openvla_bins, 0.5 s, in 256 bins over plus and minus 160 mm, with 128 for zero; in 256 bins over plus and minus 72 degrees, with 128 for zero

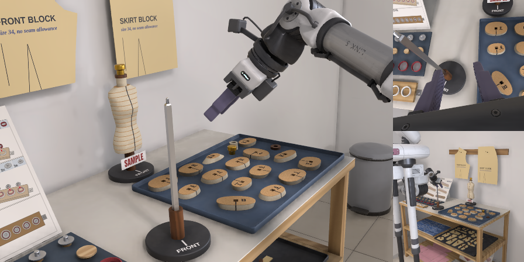R 39 -40 759, -60 62 50, 42 -29 86, 43. Base. Camera 1213, -5 -95 -30

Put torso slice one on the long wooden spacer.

173 105 192 126 92 117 162 128 128 128
